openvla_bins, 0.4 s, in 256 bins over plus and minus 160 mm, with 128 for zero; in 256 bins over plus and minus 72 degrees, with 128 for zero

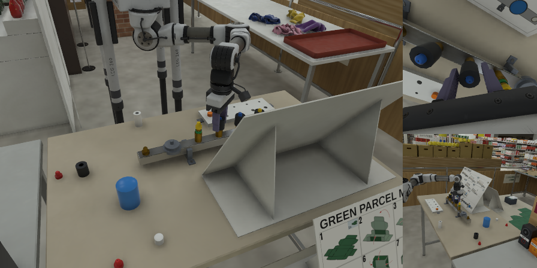R 59 -34 940, -1 80 60, -47 52 -71, 43. Base. Camera 1482, 2 -80 -60

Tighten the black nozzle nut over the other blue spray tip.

128 128 128 130 60 78 101 128 128 128
